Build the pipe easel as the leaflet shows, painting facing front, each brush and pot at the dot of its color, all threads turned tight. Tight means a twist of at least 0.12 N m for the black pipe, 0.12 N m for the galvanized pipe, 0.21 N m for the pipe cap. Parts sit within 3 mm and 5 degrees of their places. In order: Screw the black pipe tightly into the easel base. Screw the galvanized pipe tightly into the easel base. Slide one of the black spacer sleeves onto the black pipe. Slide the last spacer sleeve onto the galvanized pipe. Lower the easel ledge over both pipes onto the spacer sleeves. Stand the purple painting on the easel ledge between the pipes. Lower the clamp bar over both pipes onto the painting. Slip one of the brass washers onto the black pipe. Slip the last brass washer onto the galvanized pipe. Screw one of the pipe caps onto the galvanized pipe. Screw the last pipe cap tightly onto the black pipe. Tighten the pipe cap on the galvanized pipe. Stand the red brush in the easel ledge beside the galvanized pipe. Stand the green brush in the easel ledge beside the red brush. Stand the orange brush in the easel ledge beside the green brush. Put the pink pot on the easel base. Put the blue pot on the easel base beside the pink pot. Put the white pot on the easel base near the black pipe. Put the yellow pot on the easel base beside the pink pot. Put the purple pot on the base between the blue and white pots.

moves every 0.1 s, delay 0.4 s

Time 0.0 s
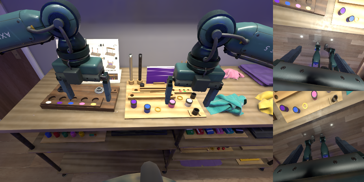C541 R537576319501600500599499490110e605537289 L462572320500600499600500490110e391531298 E505541

hold
R500497500 L500497500
R500490500e500491500 L500490500e500491500
R500482500e500482500 L500482500e500482500
R500477500e500477500 L500477500e500477500
R500476500e500477500 L500476500e500477500
R500477500e500478500 L500477500e500478500
R500483500e500481500 L500483500e500481500
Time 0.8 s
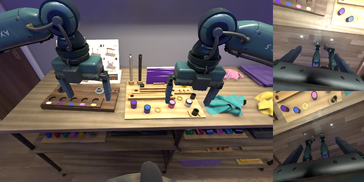C541 R537575319501600500599500490110e605538289 L461571320500600499600500490110e391532298 E505541

R500492500e500489500 L500492500e499489500
L500499500
L500501500
R500500500
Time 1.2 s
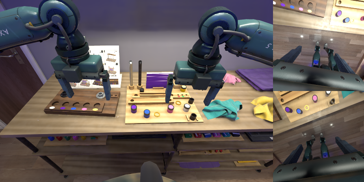C541 R537574319501600501599500490110e605537289 L462571320500600499600500490110e391531298 E505541

hold
hold
B501500503
B503501510
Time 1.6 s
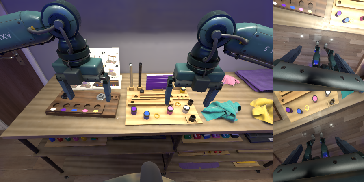C541 R537576319501600500599499490110e605537289 L462573320500600499600500490110e391531298 E505541

B506502520
B509502529
B511503537
B514504544
B516505551
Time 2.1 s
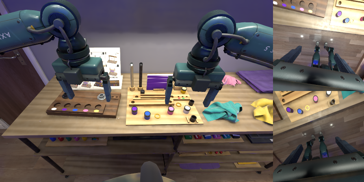C541 R537576319500600501599500490110e605537289 L461572320499600499600500490110e391531298 E505541

B518505558
B519506564
B520507569
B522507574
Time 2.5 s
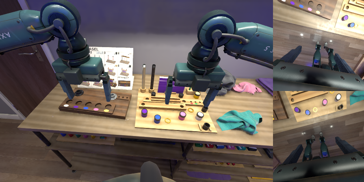C541 R537576319500600501599500490110e605537289 L461572320500600499600500490110e391531298 E505541

B523507577
B524508578
B524508580
B525508581
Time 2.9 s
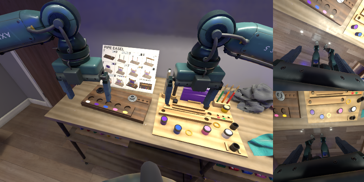C541 R537576319500600500599500490110e605537289 L461572320500600499600500490110e391531298 E505541

B524508581
B524508579
B523508576
B522507572
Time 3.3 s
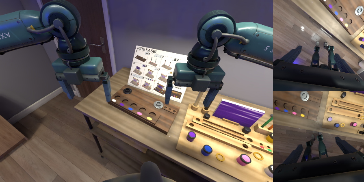C541 R537576319501600500599500490110e605537289 L461572320500600499600500490110e391531298 E505541

B520506567
B519506563
B517505556
B515505550
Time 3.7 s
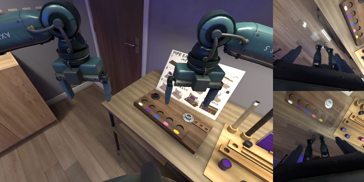C541 R537576319501600500599499490110e605537289 L462572320500600499600500490110e391531298 E505541

B513504543
B510503535
B508502527
B505501517
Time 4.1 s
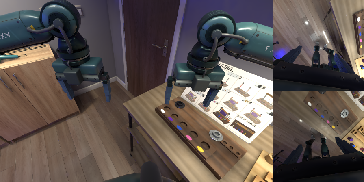C541 R537576319501600500599499490110e605537289 L462572320500600499600500490110e391531298 E505541

B503501509
hold
hold
hold
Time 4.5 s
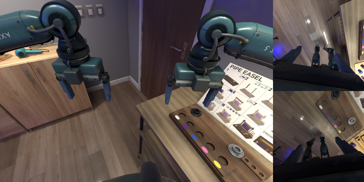C541 R537576319501600500599499490110e605537289 L462572320500600499600500490110e391531298 E505541

hold
hold
E497500
E481502
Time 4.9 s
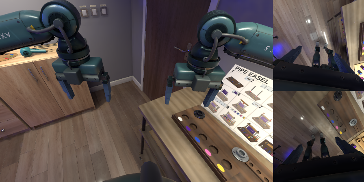C541 R537576319501600500599499490110e605537289 L462572320500600499600500490110e391531298 E505541

E453506
E419510
E389514
E368516
E360517
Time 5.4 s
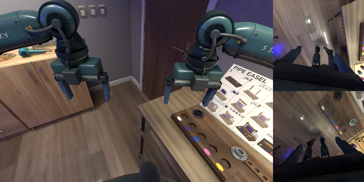C541 R535576320501600501600500492110e604537291 L460572319500600499600500492110e390531296 E504541

E364517
E381515
E410511
E447506
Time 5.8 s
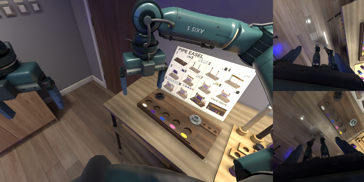C544 R495574328500600501594499533110e569536329 L427571296500600499594500534110e372530246 E480544

hold
hold
hold
hold
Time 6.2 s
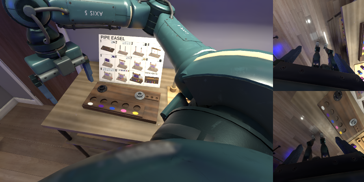C548 R445573313500600501563500577110e508534352 L403570250500600499563500577110e382528180 E449548

hold
hold
R508501506500500500460
R518501513500500500460
R531502522500500500460
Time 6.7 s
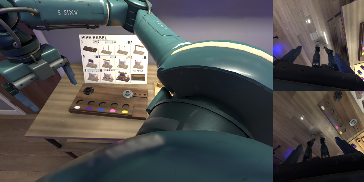C548 R438573308500600501557500582110e498534353 L401570242501600499556500583110e387528170 E444548

R540503529500500500460
R545503533500500500460
R547503534500500499460
R547503535500500499467
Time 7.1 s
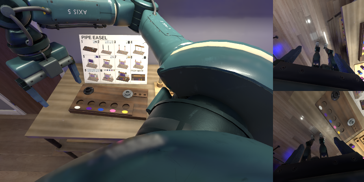C548 R444573312500600501556500583096e502535355 L401570242501600499556500583110e387528170 E444548

R547503535
R547503535501501500500
R547503534501503500500
R548503534500513499500
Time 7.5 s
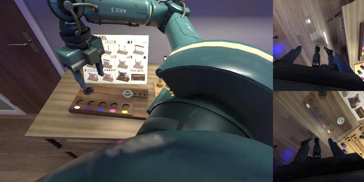C548 R463575327500600500556500583060e527538359 L401570242501600499556500583110e387528170 E444548

R546503534500525499500
R547504535500534499500
R547503535500539500500e540502473
R547503535501542500500e533504474
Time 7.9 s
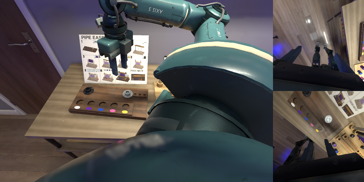C548 R484576342499600501560500580040e555540353 L401570242501600499556500583110e387528170 E444548

R546504534501543500500
R545505534500544499500
R546504534500544499500
R546505534500542500500
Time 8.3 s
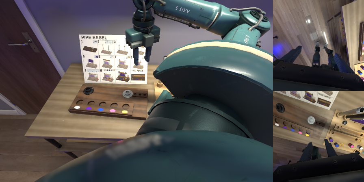C548 R505578358499600500592500538040e575541341 L401570242501600499556500583110e387528170 E444548

R546506534500540500500e511501487
R543507533501534500500e506502492
R539508530501528500500e504501495
R532509524500518499500e501501499
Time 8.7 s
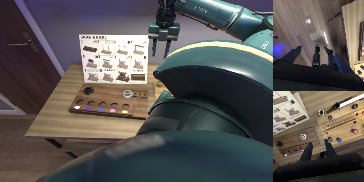C548 R526580373500600500596500473040e585541331 L401570242501600499556500583110e387528170 E444548

R524509519500510499500
R515509513
R508508507
R503504502
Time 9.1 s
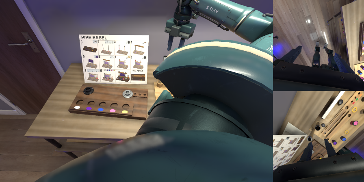C548 R544583386499600500572500431040e589541326 L401570242501600499556500583110e387528170 E444548

R501501501
R500500500
hold
hold
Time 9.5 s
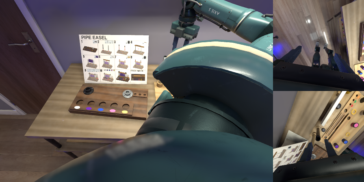C548 R550587391500600499568500427040e589541326 L401570242501600499556500583110e387528170 E444548

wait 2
R500508501
R500517501
R500525501500500501500
R500529501
R500527501
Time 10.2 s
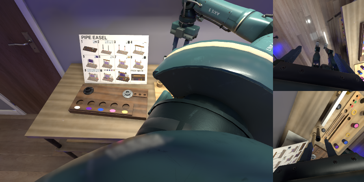C548 R550587391500600500568500427040e589541326 L401570242501600499556500583110e387528170 E444548

R500522500
R500515500
R500510500
R500505500
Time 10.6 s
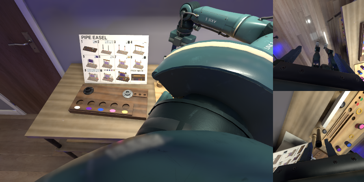C548 R551599392500600500568500427040e589541326 L401570242501600499556500583110e387528170 E444548

hold
hold
R500500500500500500460
hold
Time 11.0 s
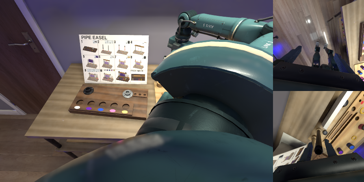C548 R551605392500600500568500427040e589541326 L401570242501600499556500583110e387528170 E444548

hold
hold
hold
hold
hold
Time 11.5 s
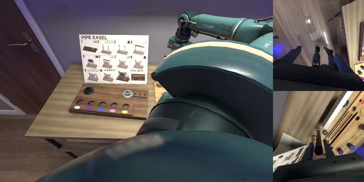C548 R551605392500600500568500427028e589541326 L401570242501600499556500583110e387528170 E444548

hold
R500489500e502503498
R500478500e502504498
R499467499500499500500
R496463496500496500500
R482469481500486500500
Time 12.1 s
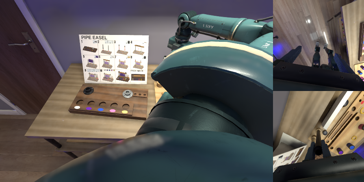C548 R551605392500600500568500427020e589541326 L401570242501600499556500583110e387528170 E444548

R468478465500475500500e505501493
R461488456500467500500e504503494
R458494454500462500500e501502499
R457498454500459500500e498501503
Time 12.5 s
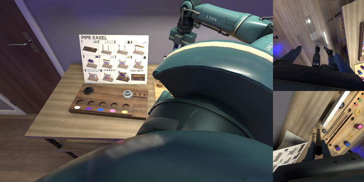C548 R550592391500600500570500429020e589541326 L401570242500600499556500583110e387528170 E444548

R455499454499456500500e493501510
R452499459499456500500e486501520
R448500465499455501500e476500529
R445500474499457501500
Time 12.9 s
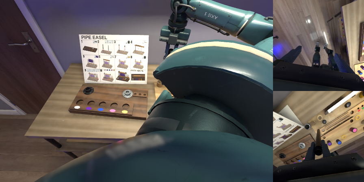C548 R534586374500600500595500468020e591542324 L401570242500600499556500583110e387528170 E444548

R441500482499459500500
R439500492500464500500
R438500500500469501500
R438499508500479501500
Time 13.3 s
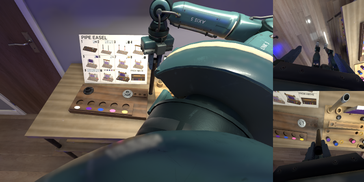C548 R513586356500600500594500534020e584542332 L401570242500600499556500583110e387528170 E444548

R439499514500489501500e440499523
R440500520500495500500e442497517 Le500499500
R442500524
R443499525501501501500
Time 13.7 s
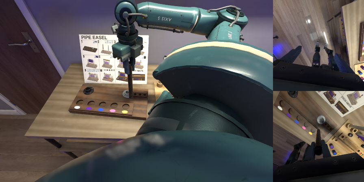C548 R487586351500600500561500579020e562541350 L401570242500600499556500583110e387528170 E444548

R443500526
R445502525
R449503524
R457503521
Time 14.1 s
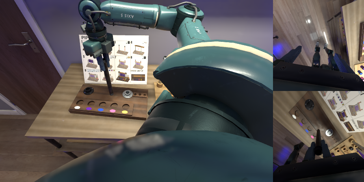C548 R460586359501600499552500585020e535541358 L401570242500600499556500583110e387528170 E444548

R467504517
R479505512
R489506508
R496503505
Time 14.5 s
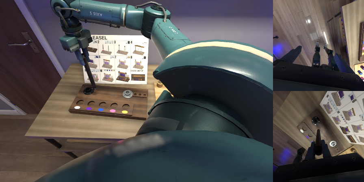C548 R436587369501600499552500585020e510541357 L401570242500600499556500583110e387528170 E444548

R499500502
hold
hold
hold
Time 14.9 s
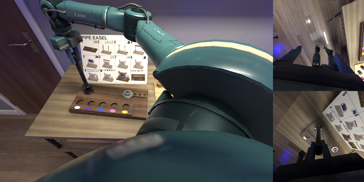C548 R426589374500600500552500585020e498542354 L401570242500600499556500583110e387528170 E444548

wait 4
R500502500
R500504500
R500505500
R499504500
R499504499
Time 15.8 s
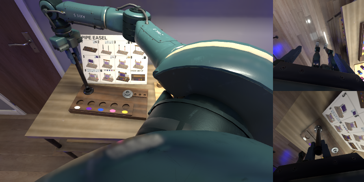C548 R425590374500600500553500585020e498542353 L401570242501600499556500583110e387528170 E444548

R499505499
R500505500
R500504500
R500504500
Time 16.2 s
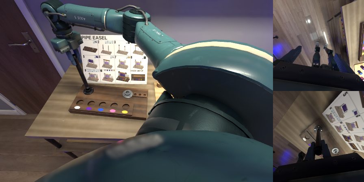C548 R425592374500600500553500585020e498543353 L401570242501600499556500583110e387528170 E444548

R500505499
R500505500
R500504500
hold
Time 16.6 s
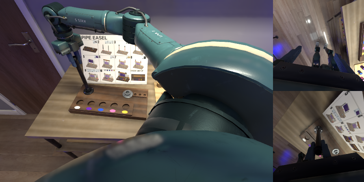C548 R425594374500600500553500585020e498544353 L401570242501600499556500583110e387528170 E444548

hold
hold
R501501500499523500500
R501500500499546499500
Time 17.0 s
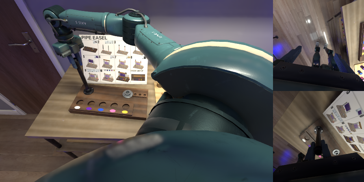C548 R425596374500600500553500585020e498545353 L401570242501600499556500583110e387528170 E444548

R501500500499553499500
R501500499499554500500e500499501
R501500500499554500500
R501500500499554500500
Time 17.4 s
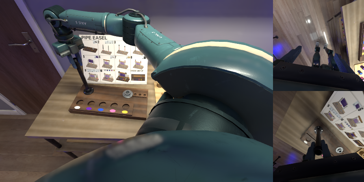C548 R425596374500600500571500570020e498545353 L401570242501600499556500583110e387528170 E444548

R501500499499553500500
R501500499499554500500
R501500499499555500500
R501500499499553500500
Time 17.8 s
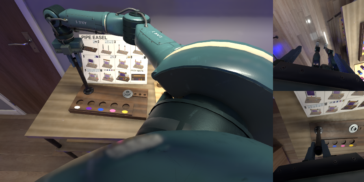C548 R425596374500600500600500496020e498544353 L401570242501600499556500583110e387528170 E444548

R501500499499554500500
R501500499499554500500
R501500499499554500500
R501500499499554500500e503498500
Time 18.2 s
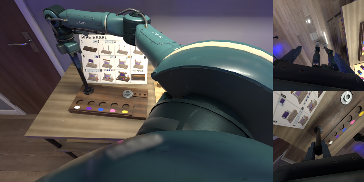C548 R425596374500600501565501424020e498545353 L401570242501600499556500583110e387528170 E444548

R501500499499554500500
R501500499499554500500
R501500499500554500500
R501500499500554500500
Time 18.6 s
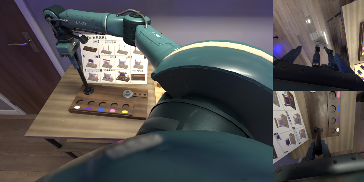C548 R425596374500600501489501401020e498545353 L401570242501600499556500583110e387528170 E444548

R501500499500554500500
R501500499500554500500
R500500499500554500500
R500500499500554500500
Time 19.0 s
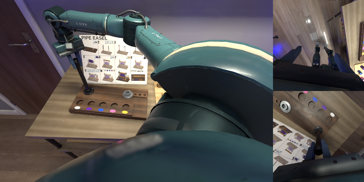C548 R425597374500600501420501440020e498546353 L402571242501600499556500583110e387528170 E444548

R500500499500554500500
R500500499500555500500
R500500499499554500500
R500500499499553500500
